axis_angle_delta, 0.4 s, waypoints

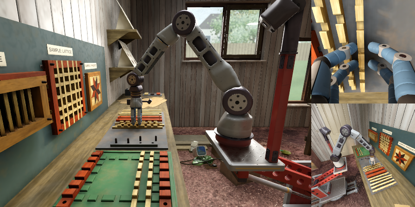R 776 -186 904, 0 0 -100, 0 100 0, 18, tips 18 -17 147, 18 17 147, -18 17 146, -18 -17 146. Camera 657 808 1245, 1 -97 -23, -100 -1 0

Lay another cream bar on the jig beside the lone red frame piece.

position: 0.0 0.3 -1.5; rotation: 0.00 -0.73 -0.68 0.7; gripper: 1.8; thumb: 0.0 0.1 0.0; index: 0.0 0.0 0.0; middle: 0.0 0.0 0.0; ring: 0.0 0.0 0.0
